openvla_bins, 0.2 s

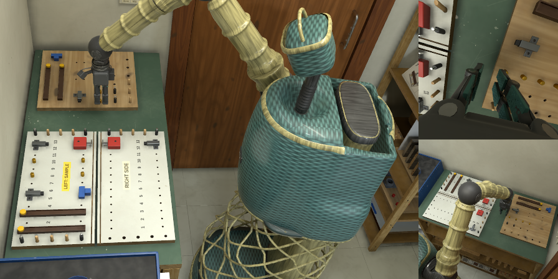R -416 -166 1991, -14 68 72, -14 -73 67, 31. Base. Camera 1472, 14 -68 -72

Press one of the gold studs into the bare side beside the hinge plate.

119 100 152 128 127 128 69 128 128 128
